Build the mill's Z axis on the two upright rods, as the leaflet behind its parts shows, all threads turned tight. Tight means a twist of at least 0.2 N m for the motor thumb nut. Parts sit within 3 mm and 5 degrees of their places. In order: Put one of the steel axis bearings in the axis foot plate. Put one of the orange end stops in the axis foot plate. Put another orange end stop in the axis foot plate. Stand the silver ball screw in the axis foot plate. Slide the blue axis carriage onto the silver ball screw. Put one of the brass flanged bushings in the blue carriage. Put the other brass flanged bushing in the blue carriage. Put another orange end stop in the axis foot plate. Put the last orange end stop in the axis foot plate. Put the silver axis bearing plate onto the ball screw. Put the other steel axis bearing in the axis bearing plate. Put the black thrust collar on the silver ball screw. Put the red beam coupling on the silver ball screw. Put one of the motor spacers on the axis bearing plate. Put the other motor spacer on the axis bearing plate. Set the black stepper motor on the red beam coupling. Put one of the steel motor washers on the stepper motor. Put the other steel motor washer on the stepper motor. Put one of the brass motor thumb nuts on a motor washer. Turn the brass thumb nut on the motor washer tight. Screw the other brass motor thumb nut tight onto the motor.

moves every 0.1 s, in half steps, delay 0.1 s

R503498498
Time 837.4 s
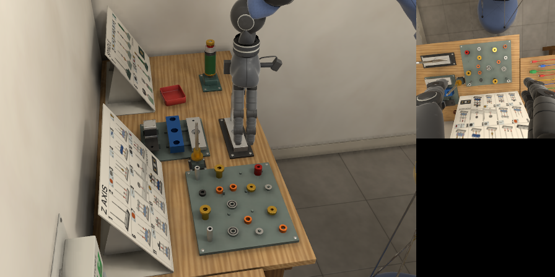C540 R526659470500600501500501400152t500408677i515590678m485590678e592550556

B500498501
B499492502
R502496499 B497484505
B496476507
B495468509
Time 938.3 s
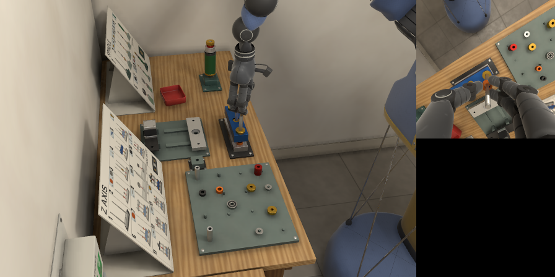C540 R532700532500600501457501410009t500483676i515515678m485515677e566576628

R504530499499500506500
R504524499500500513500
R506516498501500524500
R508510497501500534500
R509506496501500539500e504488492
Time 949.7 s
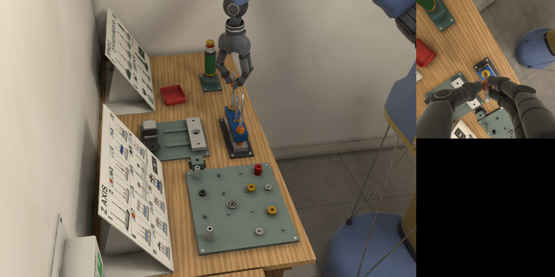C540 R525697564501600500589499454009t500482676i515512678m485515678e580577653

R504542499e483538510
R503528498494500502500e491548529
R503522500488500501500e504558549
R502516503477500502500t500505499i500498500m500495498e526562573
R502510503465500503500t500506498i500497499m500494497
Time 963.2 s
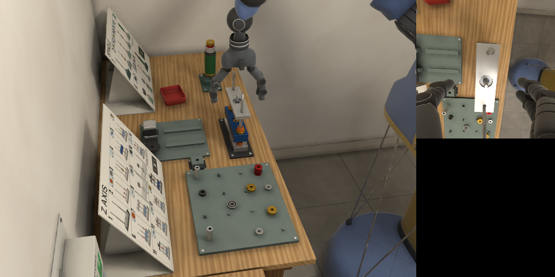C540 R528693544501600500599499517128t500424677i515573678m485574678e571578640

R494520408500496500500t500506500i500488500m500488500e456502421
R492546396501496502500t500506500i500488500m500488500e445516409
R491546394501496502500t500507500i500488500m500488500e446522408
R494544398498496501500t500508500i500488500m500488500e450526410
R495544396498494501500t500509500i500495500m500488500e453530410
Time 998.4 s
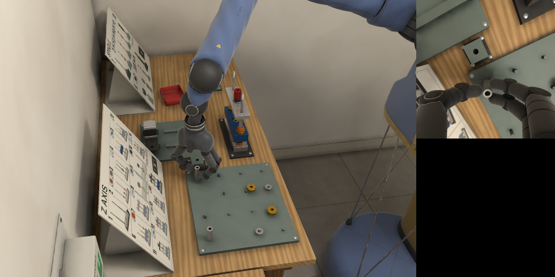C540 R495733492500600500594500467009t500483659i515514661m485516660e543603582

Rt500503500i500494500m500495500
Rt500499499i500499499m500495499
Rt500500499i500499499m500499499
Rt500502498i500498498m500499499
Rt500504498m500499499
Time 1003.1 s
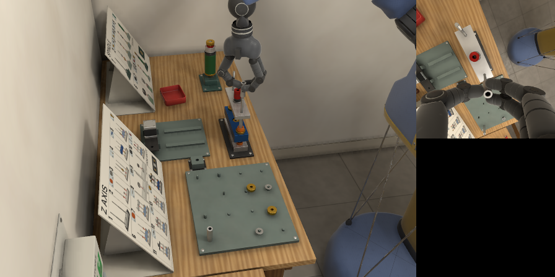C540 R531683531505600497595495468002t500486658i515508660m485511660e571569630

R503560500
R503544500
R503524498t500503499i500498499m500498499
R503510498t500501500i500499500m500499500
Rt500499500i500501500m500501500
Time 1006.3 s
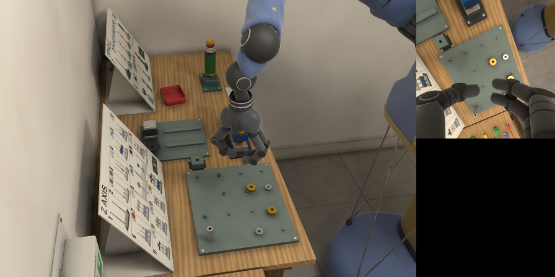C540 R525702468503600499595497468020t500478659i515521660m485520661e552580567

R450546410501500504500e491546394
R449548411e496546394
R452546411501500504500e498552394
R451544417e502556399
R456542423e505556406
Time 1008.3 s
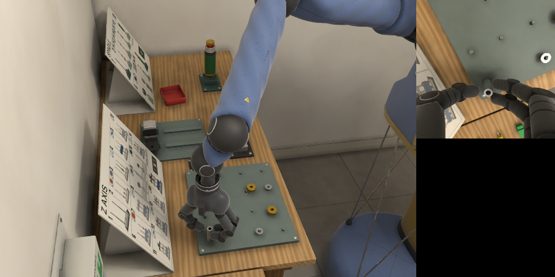C540 R505732433500600500594500467020t500478659i515521660m485520661e551606527

Rt500505500i500495500m500495500
Rt500506500m500494500
Ri500495500
Rt500504500i500495500m500494500
Rt500503500i500495500m500494500
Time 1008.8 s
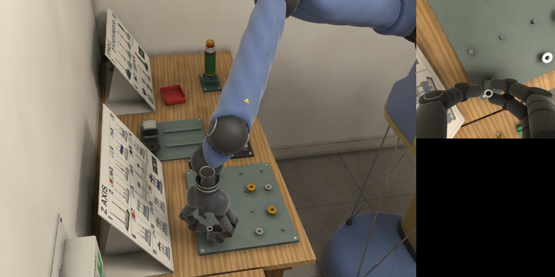C540 R505733433500600500594500467010t500483659i515516660m485515661e551606527

Rt500503500i500495500m500494500
Rt500499499i500499499m500499499
R503498500t500501498i500499498m500499498
Rt500503498i500498498m500498498
Rt500504497i500497498
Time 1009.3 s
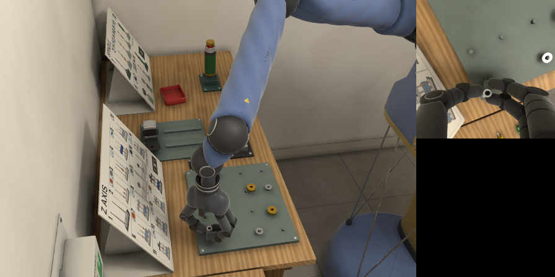C540 R505733433500600500594500467005t500484658i515512660m485511660e551606527

Rt500504498
Ri500496499m500497499
Rt500503499
hold
Ri500496498
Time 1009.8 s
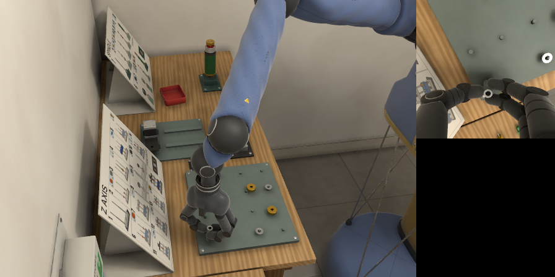C540 R505733433500600500594500467002t500486657i515512660m485509659e551606527

Rt500504499
hold
Rt500502499i500497499m500499500
R501498502
Rt500502499m500498499
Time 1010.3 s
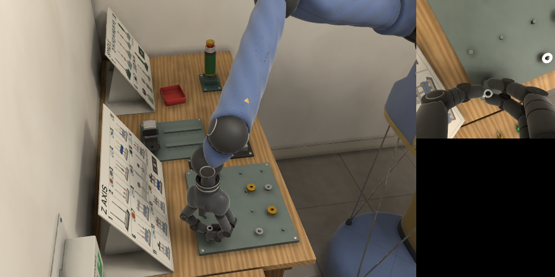C540 R505733433500600500594500467002t500486658i515512660m485510660e551606527

Rt500503499m500497499
R502498499
hold
R502490499
R502476499
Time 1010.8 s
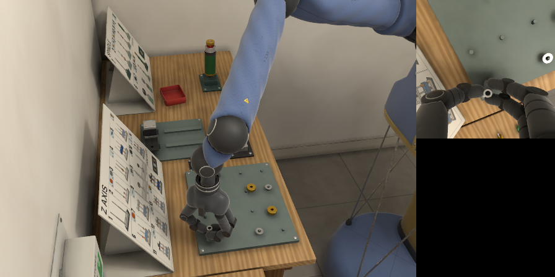C540 R505732433500600500594500467002t500486658i515512660m485509660e551606527

R503460508
R506448525
R510440550e499456548
R513438575e496448572
R515438591i500496498e497446590
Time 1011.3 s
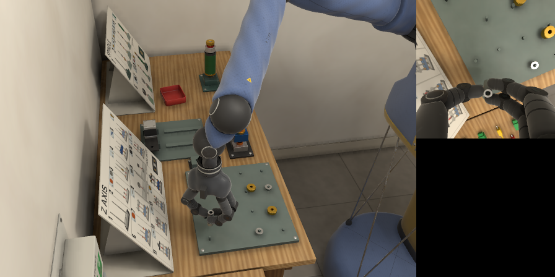C540 R507719443500600500594500467002t500486658i515512660m485509660e551595539

R516438595t500504498m500497498e500448594
R518438594
R518436594
R519436596t500504498i500495498
R517436597e517454590
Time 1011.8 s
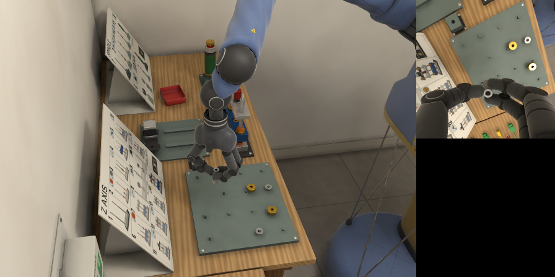C540 R510703469499600500594501467001t500486658i515511660m485509660e552580566

R516438595e520456587
R519440596e523460588
R518444598502498499500e525466591
R518448601e528470591
R518454604e531474592
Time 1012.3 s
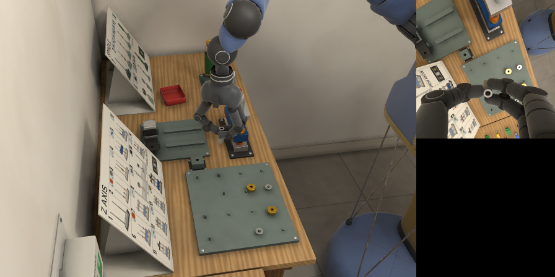C540 R514689495499600499595501468001t500486658i515511660m485509660e559569592

R518460604e532478591
R519464606e535482591
R520466607e536486593
R520470607e539492593
R520474607e541496592
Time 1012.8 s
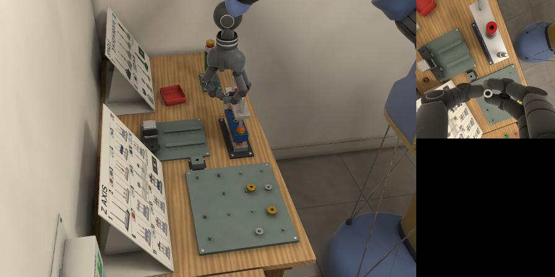C540 R518680524499600499595501468001t500486658i515511660m485509660e570564618

R520474607e544498589
R518474608e547498587
R519476606502498499500e549500583
R518474601e548504579
R516478585e541506565
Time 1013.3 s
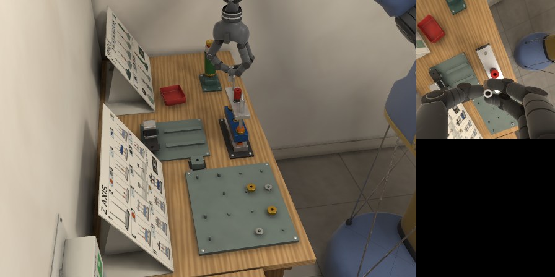C540 R522674553500600499595500469001t500486658i515511660m485509660e583563643

R510484557e527504540
R505492531
hold
R502496499t500503499i500497499m500498499
hold
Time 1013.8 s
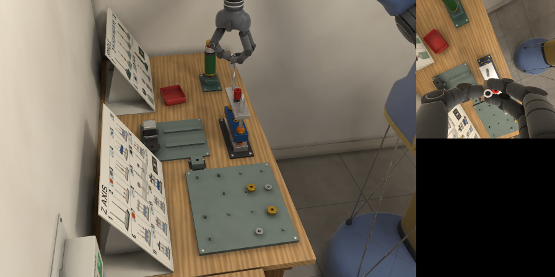C540 R523672561500600500595500469001t500486658i515511660m485509660e587564648

hold
hold
R506502505503500498500
R510508510505500496500
R511514512505500496500
R510518510505500496500
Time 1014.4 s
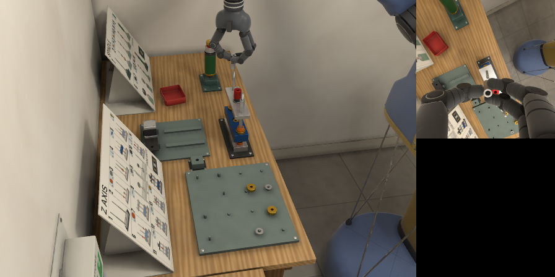C540 R524673563502600502595499469002t500486658i515511661m485509660e587564648

R506522505
R504526499
R503542498
R502558499e481528504
R502566499e478532504
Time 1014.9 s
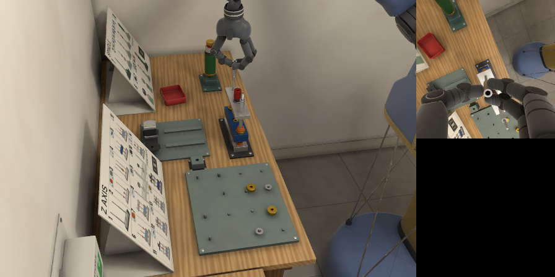C540 R525682564503600504595498469002t500486658i515511661m485509660e583568648

R502560499e478532504
R503542500t500504498i500496498m500497499
R504524499t500503498i500497498m500498499
R504508499t500501500i500499500m500499500
Rt500499500i500501500m500501500
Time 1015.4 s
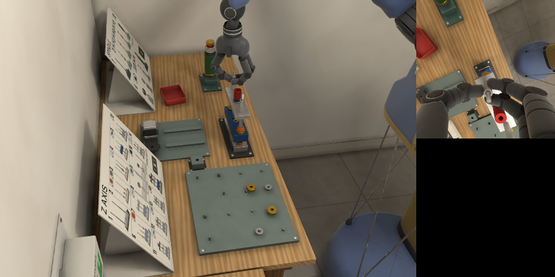C540 R525695564503600504595498469001t500486658i515511660m485509660e579573648

Rt500497500i500503500m500502500
Rt500496500i500504500m500504500
R502498499t500496500i500505500m500505500
Rt500496500i500505500m500509500
Rt500498500m500509500
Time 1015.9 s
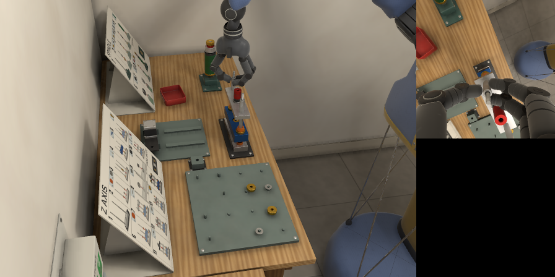C540 R525695564503600504595498469011t500481659i515516661m485514660e579573648

Rm500505500
Rm500501500
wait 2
Rm500499500
hold
R503488498
R503474498
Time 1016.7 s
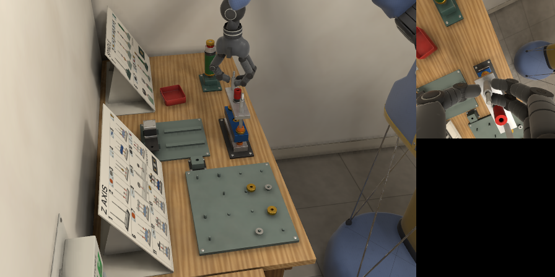C540 R525695564503600504595498469016t500480659i515518661m485519660e580573648

R502452499
R499428498e522470499
R478424491500496500500t500492500i500508499m500508500e514464482
R444440479500490500500t500484501i500516499m500515500e489472456
R413470467500484500500m500514500e465490439
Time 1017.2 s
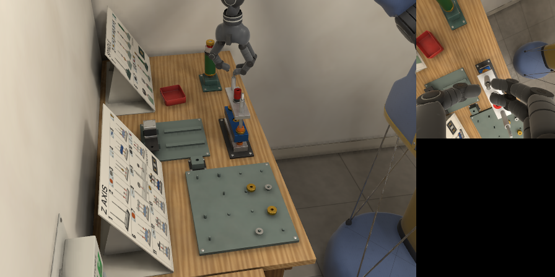C540 R522680563503600503596499471024t500476659i515522660m485522660e582565644

R400498462500482503500t500491501i500509500e452502431
R399520465500480503500e447514432
R405538469500480503500t500499500e444526435
R410552470498482504500t500500499e441542441
R413560470498482504500e435566456
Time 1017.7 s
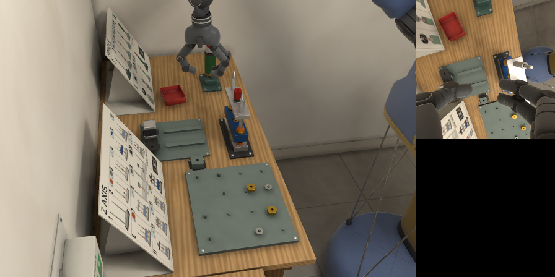C540 R496684554502600503599498487047t500464660i515534660m485534660e569569625

R414564472498482504500e435572456
R416568470498482504500
R416566470498482504500e444570445
R416564470498482504500e444580445
R417564472498482504500e447576439
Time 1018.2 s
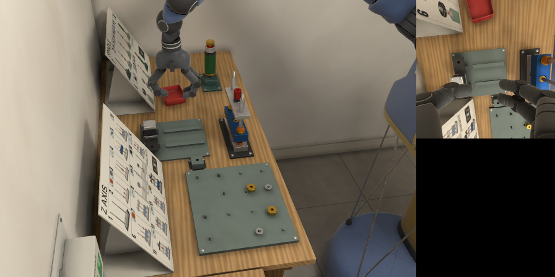C540 R473701546502600501600498504047t500464659i515534660m485534660e554587610

R420562472498482504500e453568433
R433550477498486504500e461570447
R455534483501490504500e472560466
R477518492
R492504496500498503500
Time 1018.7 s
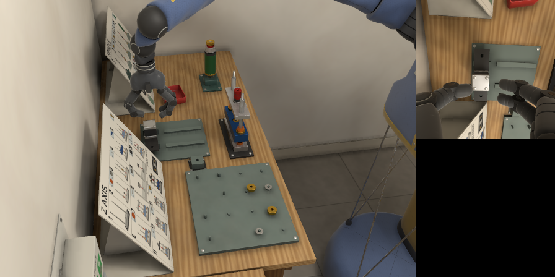C540 R455715540501600501599499517047t500464659i515534660m485534660e545600598

R502500499
hold
hold
hold
R499512496
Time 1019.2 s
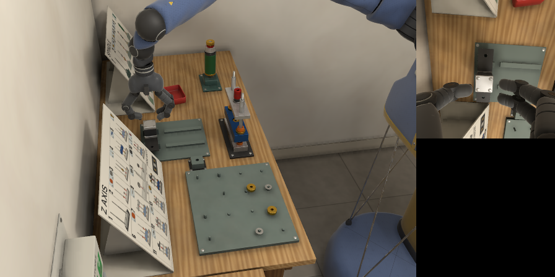C540 R455715540500600500599500517047t500464659i515534660m485534660e545600599

R498530494
R498546494
R500548497
R503538498
R504522499
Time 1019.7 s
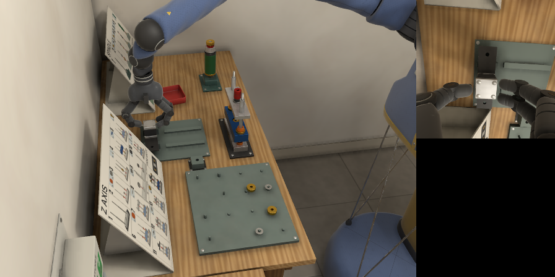C540 R454725539500600500599500517047t500464659i515534660m485534660e543607598

hold
hold
hold
R502498499t500508500i500492500m500492500
Rt500511500i500488500m500488500
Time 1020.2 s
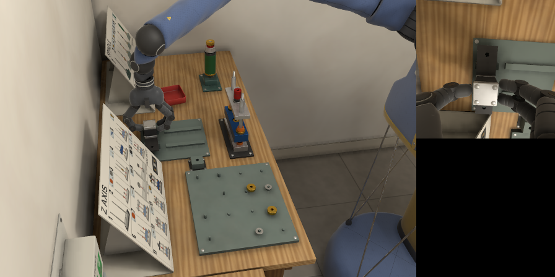C540 R454727539500600500599500517045t500466659i515533660m485533660e543608598

Rt500511500i500488500m500488500
Rt500502498i500499499m500499499
Rt500508495i500495496m500494496
Rt500515491i500490493m500489493
Rt500516492i500488494m500488494
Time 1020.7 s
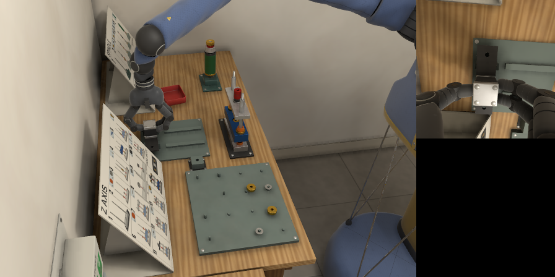C540 R454728539500600500599500517036t500470658i515529660m485529660e543608598

Rt500516493i500487495m500486495
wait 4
R503492498
hold
hold
hold
R502478499
R503462498
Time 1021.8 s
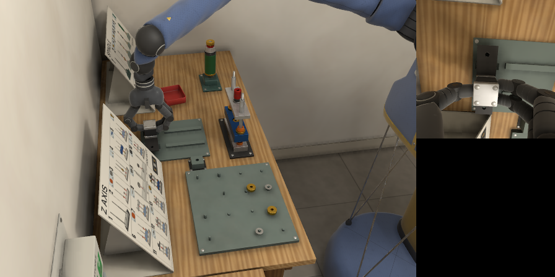C540 R454727539500600500599500517036t500471658i515529660m485529660e543607598

R509446498
R520436500
R547430503
R572430504e527452547
R588428507e533450558
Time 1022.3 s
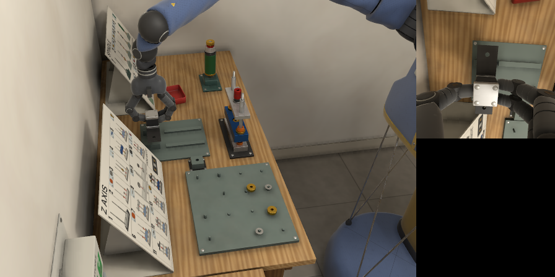C540 R461714539500600500599500517036t500471658i515529660m485529660e548597606

R594426505e536452558
R594426505e536456555
R594428505e535460551
R594426505e537462550
R594426505e539462546
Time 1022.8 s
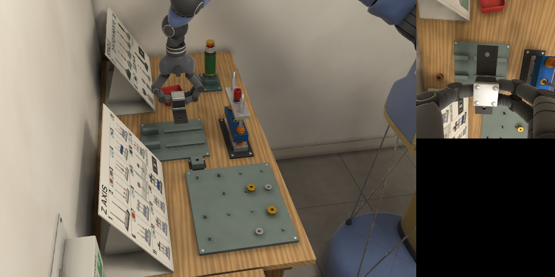C540 R485696542499600500599501517036t500471658i515529660m485529660e559584623

R594426505e539464543
R594428505e541460539
R590430503e550442527
R582434504e551442522
R564448502e536464518
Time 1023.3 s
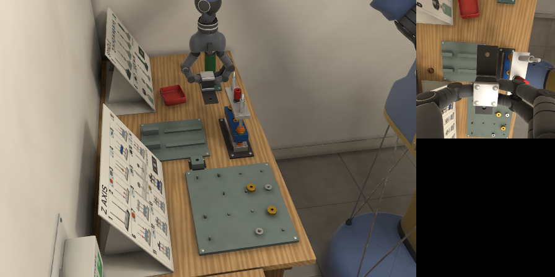C540 R508678544499600500599501517036t500471658i515529660m485529660e572570633

R541466502e518486514
R518484501e505498506
hold
R503494498
hold
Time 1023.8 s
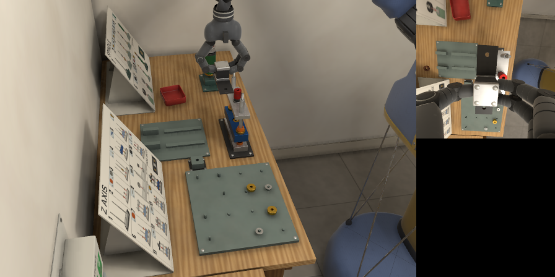C540 R515673545500600500599500517035t500471658i515529660m485529660e575568635

hold
hold
hold
R503496498
hold
hold
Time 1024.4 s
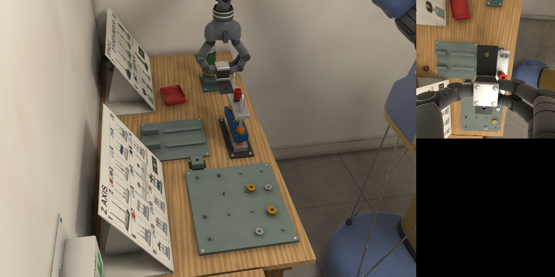C540 R515673545500600500599500517035t500471658i515529660m485529660e575568635

hold
R514496499
R531496502
R549498506
R559498506e517504530
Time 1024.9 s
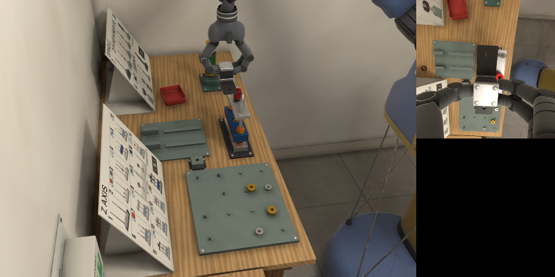C540 R521674546500600500599500517035t500471658i515529660m485529660e577568639

R552506506e512506526
R537512503m500486494e504510519
R519514498e497512510
R509516498e494514505
R503518498e491514504
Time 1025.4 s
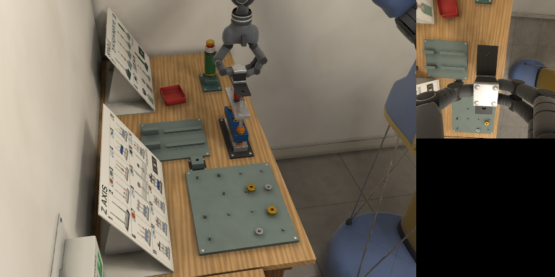C540 R529678547499600500599500517035t500471658i515529659m485528660e578570642

R502520499499500498500e490516503
R502516499e492514503
R502512499
R503506498
hold
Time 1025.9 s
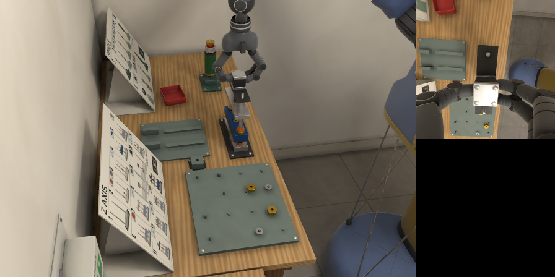C540 R529683547500600500599500517035t500471658i515529659m485528660e576572643

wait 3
R502498499t500512495i500490497m500489496
Rt500504499i500496499m500496499
Rt500499500i500501500m500501500
R503498498t500498500i500502500m500502500
Rt500497500i500503500m500503500
Rt500497500i500503500m500503500
hold
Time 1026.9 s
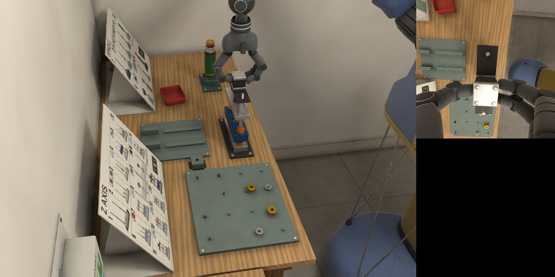C540 R529683547500600500599500517042t500467659i515531660m485531660e576572643

hold
Rt500499500
hold
R502494499
R502484499
R503468498
R504444492
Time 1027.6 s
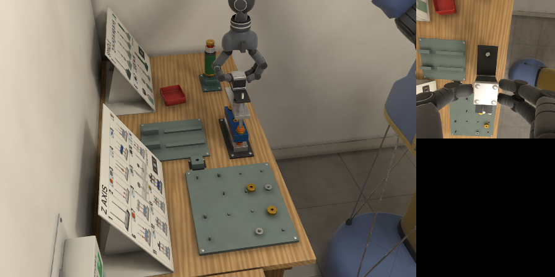C540 R529680547500600500599500517045t500465659i515533660m485533660e577571643

R507430480501498502500t500502500i500496500m500495500e523452481
R519446448501490502500t500510500i500495500e511448454
R530474416500480500500t500506500i500495500m500495500e488466437
R532508402502476499500t500505500i500495500m500495500e469490431
R530532406500476500500t500502500i500495500m500495500e462504431
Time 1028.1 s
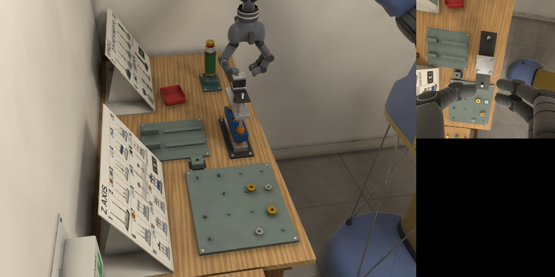C540 R534671532500600501596500528033t500472659i515528660m485528660e577561630

R530554416500476500500e456518441
R528566424497478500500t500499500i500500501m500499500e454526445
R526576428497478500500t500501498i500497499m500497498
R523578431498478501500t500501500i500499500m500499500
R524580432498478501500t500502499i500497499m500497499
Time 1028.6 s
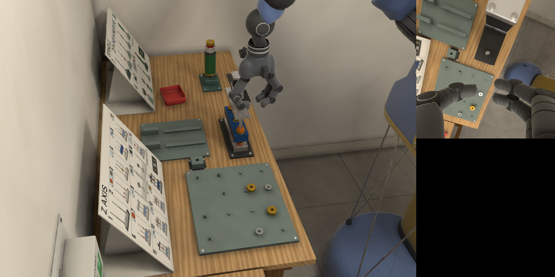C540 R540689512500600501588500548027t500474658i515523660m485523659e565567612

R524580432498478501500t500501501i500500501m500501501e455540436
R526578431497478500500e459540431
R524578432498478501500i500501500
R524578432498480501500
R524578432498480501500
